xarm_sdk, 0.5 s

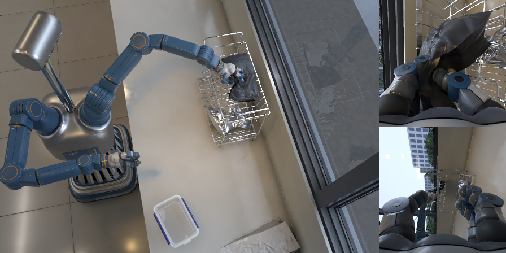R 369 295 281, 3 100 0, 0 0 -100, 48, tips 0 -36 116, 15 35 117, -15 35 118. L 90 842 319, 41 68 -60, 9 -69 -72, 0, tips 0 -7 108, 20 -18 118, -15 -25 116. Camera 932 378 1870, -38 11 -92, 21 98 3
right.set_servo_cartesian([369.4, 295.1, 281.2, -90.2, 0.1, -2.0])
right.set_gripper_position(359)
right.move_thumb(0.0, -36.0, 115.9)
right.move_index(15.1, 35.0, 117.3)
right.move_middle(-15.4, 35.0, 117.6)
left.set_servo_cartesian([90.3, 842.5, 318.5, -130.1, -20.2, -14.9])
left.set_gripper_position(0)
left.move_thumb(0.0, -6.7, 108.1)
left.move_index(19.5, -18.3, 118.1)
left.move_middle(-14.7, -25.2, 115.8)

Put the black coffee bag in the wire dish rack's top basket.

right.set_servo_cartesian([369.4, 295.0, 281.2, -90.2, 0.1, -2.0])
right.set_gripper_position(361)
right.move_thumb(0.0, -35.7, 116.2)
right.move_index(15.0, 34.7, 117.2)
right.move_middle(-15.5, 34.8, 117.7)
left.set_servo_cartesian([88.9, 847.3, 322.8, -130.0, -20.0, -14.6])
left.set_gripper_position(394)
left.move_thumb(0.0, 41.1, 116.5)
left.move_index(15.3, -36.3, 117.1)
left.move_middle(-15.6, -39.7, 117.7)
